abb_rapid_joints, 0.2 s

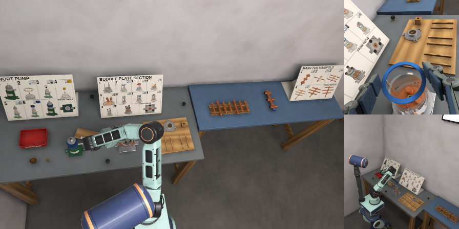R joints 12 48 61 117 95 -98 152, 483 50 188, 38 -71 -59, -88 -48 1, 79. Torso joints 353. Base. Camera -142 161 1598, 44 -25 -86, -20 -96 18
MoveAbsJ [12.0,48.0,61.3,117.3,94.7,-98.2,151.8], vmax, fine, tool0;
g_MoveTo 78.8;
Set_torso [353.1];
Set_base [0.0,0.0,0.0];

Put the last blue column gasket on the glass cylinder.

MoveAbsJ [10.1,47.2,58.4,117.2,95.6,-96.0,152.4], vmax, fine, tool0;
g_MoveTo 75.2;
